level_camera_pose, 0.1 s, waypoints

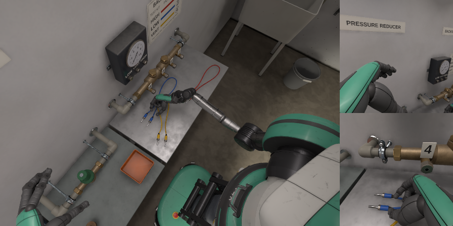R -15 936 419, -39 78 -48, -77 1 64, 12, tips 15 27 124, 15 66 125, 6 44 74, -10 40 66, -22 39 60. L -212 502 14, 22 65 73, 71 40 -58, 96, tips 15 12 123, 21 -106 124, 4 -106 125, -13 -107 122, -28 -104 102. Base. Camera 990, 6 91 40, 100 -7 0
R496734355461578452423501564012t500500500i500500500m500500500r500500500l500500500 L447626254522565573571540442096t500500500i500500500m500500500r500500500l500500500 B500500500

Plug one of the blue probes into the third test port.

R495735356460578452424500564012i499500501r500500501 B500499500
